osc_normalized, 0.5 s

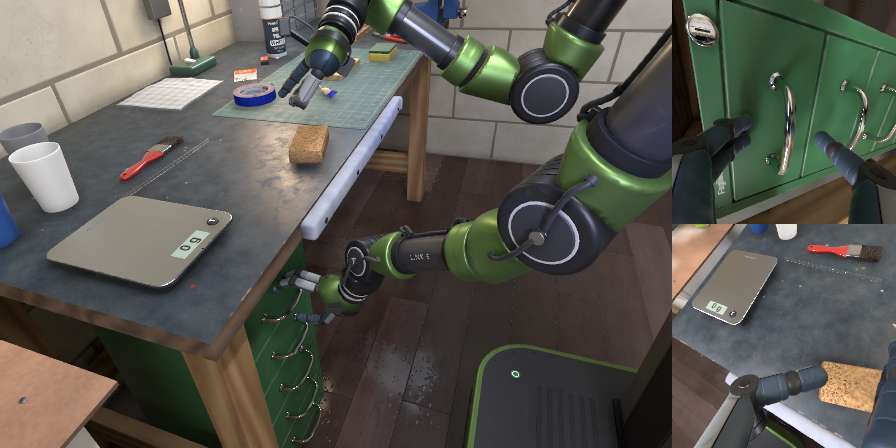R 602 -15 418, 49 38 -78, 50 -86 -11, 59, tips 0 27 116, 12 103 128, -12 103 128. L 614 49 49, 91 0 -42, -42 0 -91, 68, tips 0 42 146, 12 -43 147, -12 -44 147. Camera 269 587 691, 32 -74 -59, -93 -35 -7

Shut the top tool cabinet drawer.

[-0.013, 0.002, 0.004, 0.000, 0.000, 0.000, 0.06, 0.000, 0.000, 0.000, 0.000, 0.000, 0.000, 0.000, 0.000, 0.000, -0.536, 0.001, 0.217, 0.000, 0.000, 0.000, -0.28, 0.000, 0.000, 0.000, 0.000, 0.046, 0.002, 0.000, 0.059, 0.003]
